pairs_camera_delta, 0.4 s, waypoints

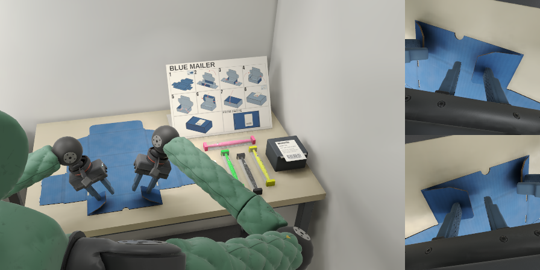R -202 178 1411, -42 79 45, -88 -23 -42, 40. L -322 192 1388, 39 69 61, -90 44 7, 40. Base. Camera 1880, 2 -81 -59

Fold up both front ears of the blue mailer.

R: position x=-4 y=-1 z=-6 rotation rx=+0.4 ry=-0.6 rz=+0.9 grip=+1 | L: position x=+4 y=-2 z=-4 rotation rx=+0.9 ry=+0.7 rz=-0.9 grip=+1 | base forward=+0 left=+0 turn_left=+0.0
